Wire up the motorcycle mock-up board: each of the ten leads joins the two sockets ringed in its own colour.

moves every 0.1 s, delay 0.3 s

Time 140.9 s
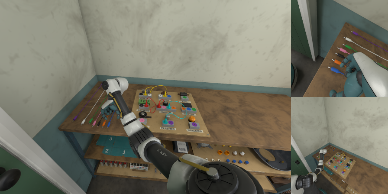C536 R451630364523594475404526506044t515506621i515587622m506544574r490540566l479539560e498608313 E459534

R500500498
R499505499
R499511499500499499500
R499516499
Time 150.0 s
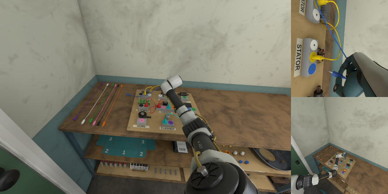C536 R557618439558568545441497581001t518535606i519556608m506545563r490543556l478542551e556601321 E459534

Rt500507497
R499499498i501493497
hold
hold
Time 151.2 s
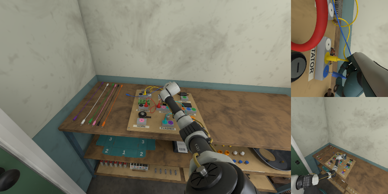C536 R557629440558567546441496581001t517535606i518557608m506545562r490543556l478542551e554604320 E459534

R499500496t502511495i502490494
R499501495t502512494i502488493
R498501495t502513493i502487492
R496499495t502514493i503486492
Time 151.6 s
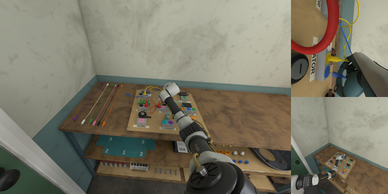C536 R557629440558567546441496581001t517535606i519557608m506545563r490543556l478542551e555604320 E459534

R495499494
R494500494
R494501494
R496501495
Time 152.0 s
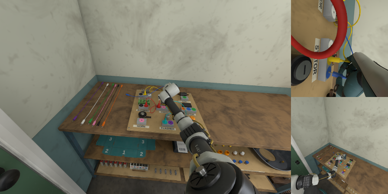C536 R556629438558567546441496581001t517535606i518557608m506545563r490543556l478542551e555605319 E459534

R498501496
hold
hold
hold
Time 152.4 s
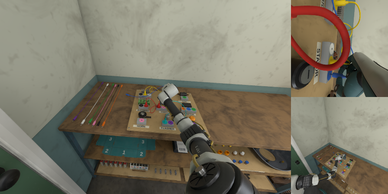C536 R554630437558567546441496581001t516535606i518557609m506545563r490543556l478542551e555606318 E459534

Rt503518489i504482488
R501499498t505526482i506476480
R501502498t506528480i507474478
R501505497
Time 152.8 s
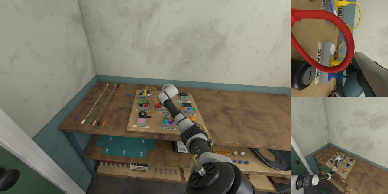C536 R554630437558567546441496581001t516535606i518557609m506545563r490543556l478542551e555606318 E459534

R500509497t505528479i507473477
R500511497
R501512498
R502512498
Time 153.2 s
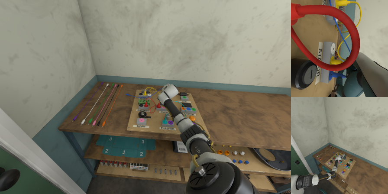C536 R554631437558567546441495581000t516536606i518558609m506545563r490543556l478542551e555607318 E459534

R501512498
R499514499
R499514498
R500515497
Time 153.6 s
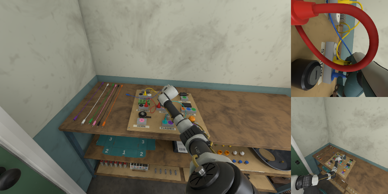C536 R555632438558566547441495581000t515537606i518558609m506545563r490543556l478542551e555607319 E459534

hold
R500514498498501499500
hold
hold
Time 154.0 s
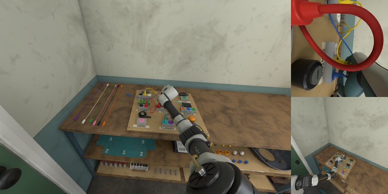C536 R554633438558566547441494581000t514538605i518559609m506545563r490543556l478542551e555607319 E459534

R500507499
R499500499
R499496499
R499494498
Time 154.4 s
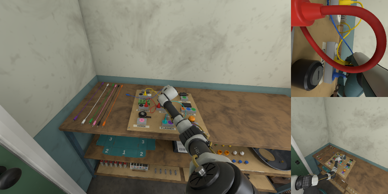C536 R554633438559566547441495581000t514538605i518559609m506545563r490543556l478542551e555607319 E459534

R499496498
R499499498t507525481i507472478
R499500498
Rt507526480i507471477
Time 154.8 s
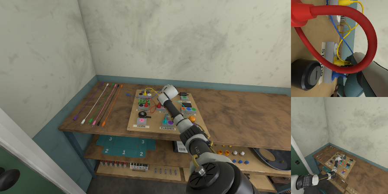C536 R554632436559567545442496581000t515537606i518559609m506545563r490543556l478542551e555607318 E459534

hold
hold
Rt506523483i506474480r500499500
Rt504510495i502489491m500499505r500500503l500500502
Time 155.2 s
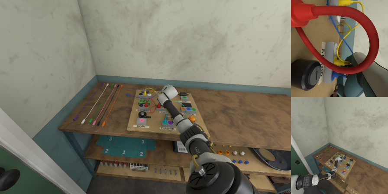C536 R554632437559567546442496581000t515537606i518559609m506545563r490543556l478542551e555607318 E459534

R499499498t501489500i499509497m500498508r500497506l501497505
R498497497t501483502i498517499m500500506r500498509l501497507
R495492495t501481502i498519500m500500504r500498508
R493485492i499510501m500501506l500500504
R490475490t501496499i500502500m500500507
R489468489t500500499m500500504r500500499
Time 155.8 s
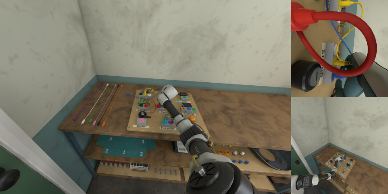C536 R553631436559567545442496581022t516522607i516574607m506544570r490540565l479539558e555607317 E459534

R490461491i500499500m500500499r500500499
R492458492
R494457494
R496461496
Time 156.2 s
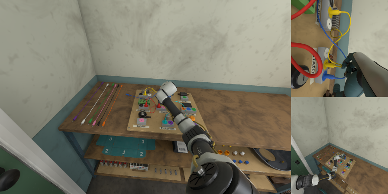C536 R549620433559567546442496581027t516518607i516576608m506544576r490540566l478539560e558606318 E459534

R498475497
hold
hold
hold
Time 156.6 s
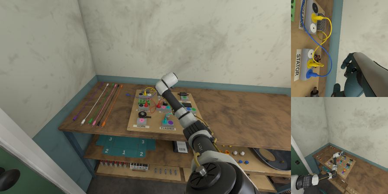C536 R547605431559567546442496581027t516518606i516575608m506544574r490540566l478539560e558601321 E459534

hold
R499479499t500505500i500495500
R499462498
R500468498i501495500
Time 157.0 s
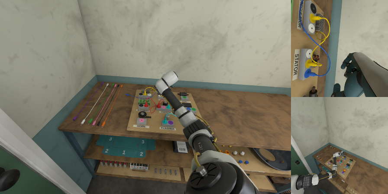C536 R547605431559567545442496581027t516518606i516575608m506544574r490540566l478539560e558601321 E459534

R500488498i501495500
hold
Rt501503500
Rt501503500
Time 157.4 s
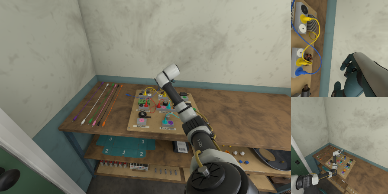C536 R547595431559567546442496581018t516523606i517569608m506544574r490540566l478539560e557598324 E459534

B506499494
Rt500502499i500496499m500500499r500500499l500500499 B515497482
Rt500501500i499500500m500499500r500501500l501500500 B525496470
Rt500503499i500496499m500500499r500500499l501500499 B534494462
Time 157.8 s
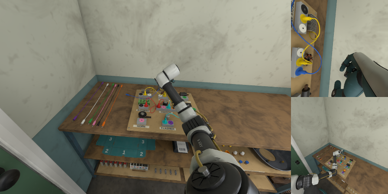C536 R547595431559567546442496581014t517526607i518567608m506544574r490540566l478539560e556598324 E459534

Rt500500501i500501500m500500501r500500501l501500500 B540493455
B541492453
Ri500502501m500500501l500500501 B540492454
Rt500499500 B536493459
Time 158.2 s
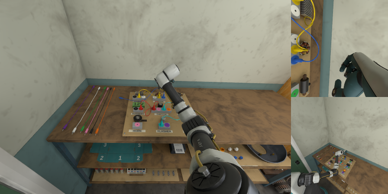C536 R547595431559567545442496581011t517528606i518565607m506543574r490540566l479539559e556598323 E459534

B528495467
B519496477
B509498489
hold
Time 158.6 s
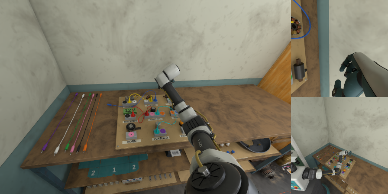C536 R548596431559567545442497581013t517527607i518566608m506543575r490540566l479539560e558597322 E459534

hold
hold
hold
hold
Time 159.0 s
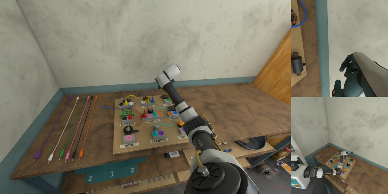C536 R547595431559567546442496581013t517527607i518566608m506543575r490540566l479539560e558598323 E459534

hold
hold
hold
R486497499499503507500
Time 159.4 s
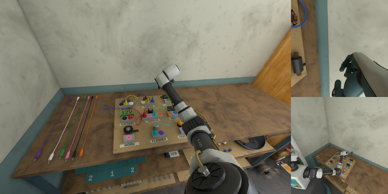C536 R547595431559567545442496581013t517527607i518566608m506543575r490540566l479539560e557598323 E459534

R470498501498506515500
R459499502498507518500
R457500501498507518500
R454501498497507518500
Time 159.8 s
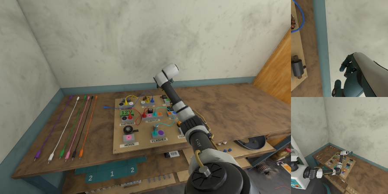C536 R541595432553573542446492584013t517527607i518566608m506543575r490540566l479539560e550598326 E459534

R452502496496507518500
R449504495496507517500
R447505494497507516500
R446506492497507516500
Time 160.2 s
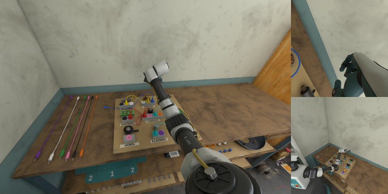C536 R521597431536587533458483589013t517527607i518566608m506543575r490540566l479539560e534598328 E459534

R447506490496507515500
R448506489496507514500
R447507488496507514500
R448507486496506513500
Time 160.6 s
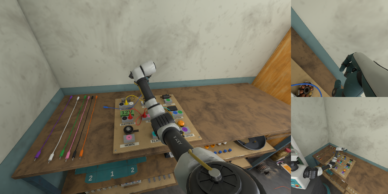C536 R495601428516596525474480595013t517527607i518566608m506543575r490540566l479539560e518598327 E459534

R449508485496506513500
R449509484496507513500
R450511483496507513500
R451514481496507512500
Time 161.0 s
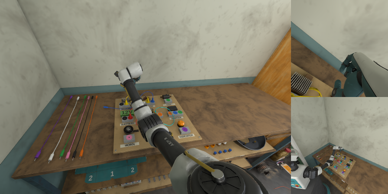C536 R475605423500598519486482597013t517527607i518566608m506543575r490540566l479539560e504597324 E459534

R453517480495507512500
R457523479495507512500
R462528479496508512500
R468536478495508511500
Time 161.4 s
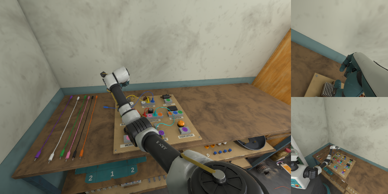C536 R453612416484598513499487599013t517527607i518566608m506543575r490540566l479539560e493598318 E459534

R474541478495508511500
R481539481495507509500
R487532485496506507500
R493518490
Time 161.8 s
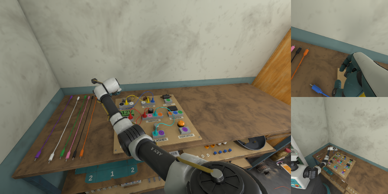C536 R438627407469595508513495599013t517527607i518566608m506543575r490540566l479539560e489604310 E459534

hold
R500498499
hold
R499499499500501500500
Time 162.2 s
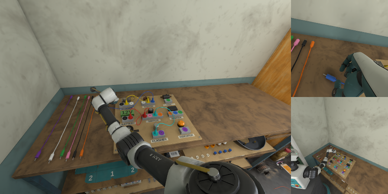C536 R435636403464593507518500598013t517527607i518566608m506543575r490540566l479539560e488607307 E459534

R492504500500504500500
R486510500500506501500
R489514499
R497515499
R501513499
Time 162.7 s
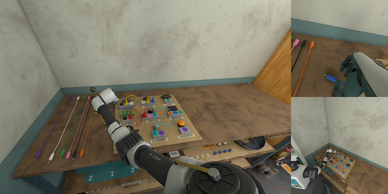C536 R432638404464593508522500598013t517527607i518566608m506543575r490540566l479539560e485605307 E459534

R501510498
hold
hold
hold
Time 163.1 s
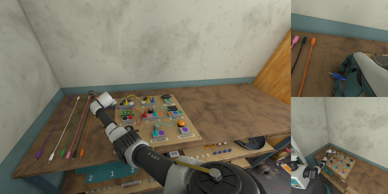C536 R431645404463593509524500597013t517527607i518566608m506543575r490540566l479539560e486605307 E459534

Rl500500499
Rt500502500i500498500
Rt500505500i500495500
hold
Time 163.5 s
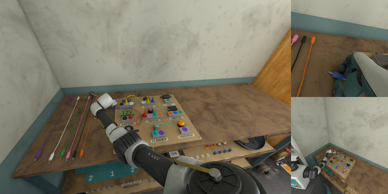C536 R431645404463592509524500597013t517527606i518566608m506543575r490540566l479539560e485605307 E459534

Ri500495500
Ri501495500
Rt500502500i501495500
Rt500503500i501495500
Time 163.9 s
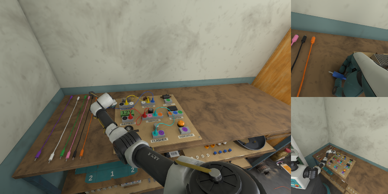C536 R431645404463592509524500597006t518532606i518561608m506543575r490540566l479539559e485605307 E459534

Rt500499500i500499500
Rt500506498i501494497m500500498r500500498l500500499
Rt501511495i502490494m500500497r500500497l500500497
Rt501514493i502487492m500500497r500500497
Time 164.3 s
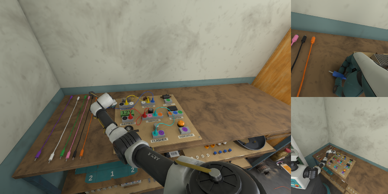C536 R431645404463592509524500597003t518533606i519558608m506543575r490540566l479539559e485605307 E459534

R501496498m500500497r500500497l501500497
R501490499t501513494i501487493m500500497r500500497
R500479499t501510495i499489494m500500497r500500497l501501498
R500469499t501506498i500493497m500500497r500500497l500500498
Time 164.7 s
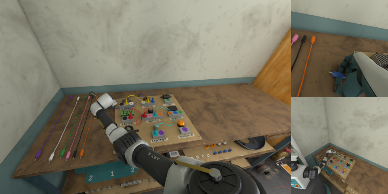C536 R431645404463593509524500597000t517535605i521556607m506543570r490540562l479539556e486605307 E459534

R503459502501499497500t501505498i501494497m500500497l500500498
R508451508503496493500m500500497r500501497l500500498
R512449500505496489500m500500497l500501498
R514452485506497486500
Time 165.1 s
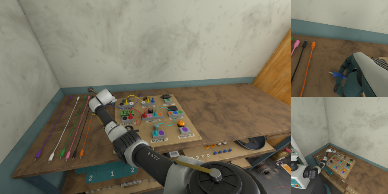C536 R431634404464593509523500597001t517534606i518557608m506543567r491540559l479540553e485603308 E459534

R522466473507500486500t501506497i501492496m500501498r499501499l500501499
R536480470508504488500t501508496i502491495
R548492473507506490500t501510495i502490494m500501499r499501499
R552496480506506492500t501511494i502489493r500501499l500501500
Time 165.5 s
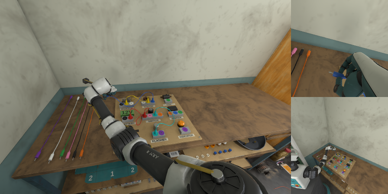C536 R439615401481597516519487597001t517534606i518557608m506544564r490541557l479541551e483603306 E459534

R554498485506506492500t502512494i503487493r500502499
R554498488505506492500t502513493i503487492
R555496490504506492500
R555495492504506492500
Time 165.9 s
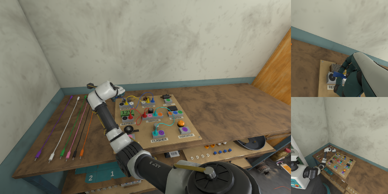C536 R460613393495596527524475594001t517535605i518556608m506545563r490542556l478542551e491616299 E459534

R554494494504506492500
R554492495503506492500
R554490496502505491500t502510495i502489494
R554490497502505490500t501506498i501493497
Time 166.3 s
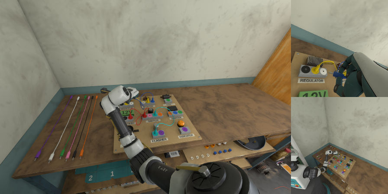C536 R484612390508594533529466590001t517535605i519556608m506545563r490543556l478542551e505624298 E459534

R553491497501505489500t501505498i501494497
R553493496499505488500
R553495497497505487500
R553497497494505485500
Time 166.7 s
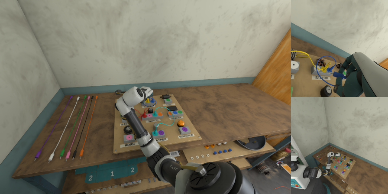C536 R508608389523591534530460586001t517534606i518557608m506545563r490543556l478542551e524626302 E459534

R550500498491504485500
R547504500489504485500
R543506501487505486500
R540507502485505488500
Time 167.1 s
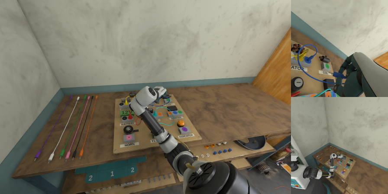C536 R531608388543587525528461588002t517534606i518557608m506545563r490543556l478542551e545622306 E459534

R536509501484504491500
R533512500483504492500
R531512497483505493500
R529512495483505494500
